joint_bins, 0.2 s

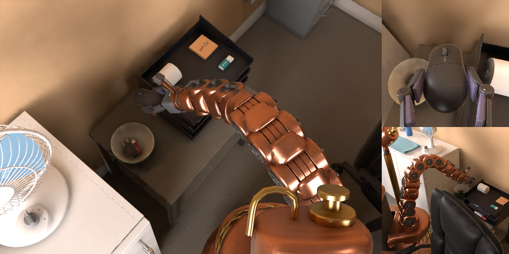R joints -24 7 -7 29 -77 -11 -116, 534 398 668, 37 67 -65, 88 -48 0, 61. Torso joints 226. Camera -60 354 1752, 41 -6 -91, -9 -100 3

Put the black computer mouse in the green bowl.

111 129 126 131 156 128 106 135 130
